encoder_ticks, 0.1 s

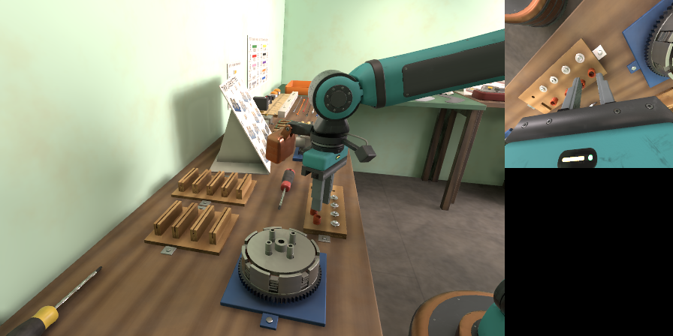R joints -18 -3 108 0 75 36, 589 172 59, 0 0 -100, 31 95 0, 28. Camera 532 744 371, 32 -86 -39, -93 -36 1
1844,2011,3274,2050,2906,2455,28

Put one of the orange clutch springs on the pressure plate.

1843,2013,3276,2050,2902,2455,28
